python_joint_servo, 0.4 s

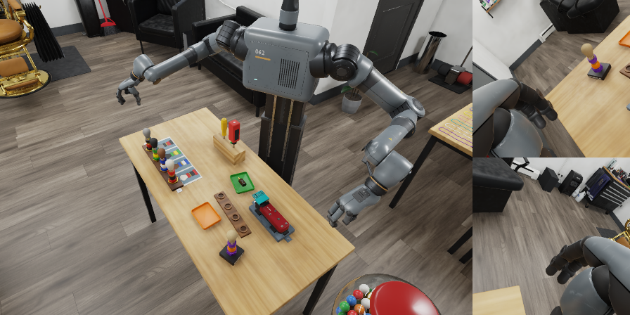R joints -51 42 35 114 26 -64 64, 207 -692 257, 1 1 -100, 26 -97 -1, 66, tips 17 5 124, 27 88 124, 6 88 125, -13 40 67. L joints -12 61 8 120 77 -65 -24, 470 370 289, 0 0 -100, -76 65 0, 58, tips 17 -10 124, 27 -84 125, 6 -85 125, -13 -40 66. Torso joints 833. Base. Camera 1108 282 1064, -66 -29 -69, -42 91 1
right.servo_j([-0.886, 0.728, 0.609, 1.993, 0.459, -1.118, 1.115])
right.gripper.move(0.066)
right.move_thumb(0.017, 0.005, 0.124)
right.move_index(0.027, 0.088, 0.124)
right.move_middle(0.006, 0.088, 0.125)
right.move_ring(-0.013, 0.040, 0.067)
left.servo_j([-0.217, 1.059, 0.138, 2.087, 1.343, -1.130, -0.414])
left.gripper.move(0.058)
left.move_thumb(0.017, -0.010, 0.124)
left.move_index(0.027, -0.084, 0.125)
left.move_middle(0.006, -0.085, 0.125)
left.move_ring(-0.013, -0.040, 0.066)
torso.move(0.833)
base.move(0.000, 0.000, 0.000)

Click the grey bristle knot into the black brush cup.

finish()
